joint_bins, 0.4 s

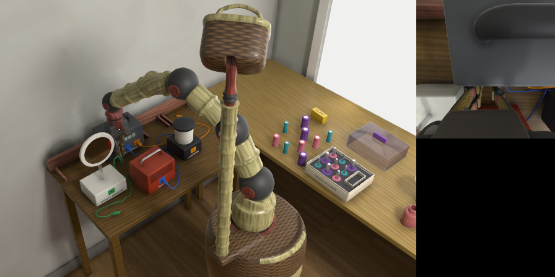R joints -21 29 22 77 0 52 12, 652 242 835, 0 0 -100, 15 -99 0, 16. Torso joints 102. Base. Camera -784 827 2221, 61 -45 -65, -58 -81 2

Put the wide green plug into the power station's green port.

128 128 128 128 128 129 127 59 128 128 128 128
